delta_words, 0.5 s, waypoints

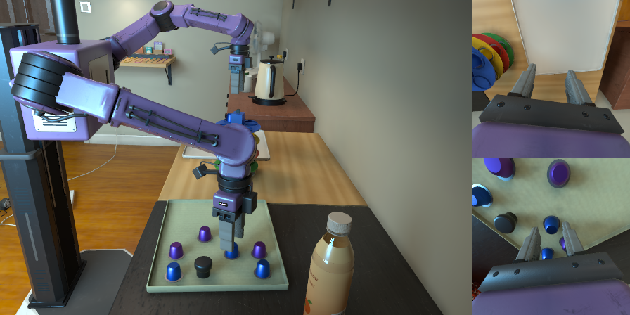R 7 442 615, 0 100 0, 40 0 92, 42. L 14 254 1257, 0 100 0, 28 0 96, 56. Base. Camera 490, 1 38 92, 100 -3 0

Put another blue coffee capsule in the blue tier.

R down 19 tipaway 0 L right 0 B500500500
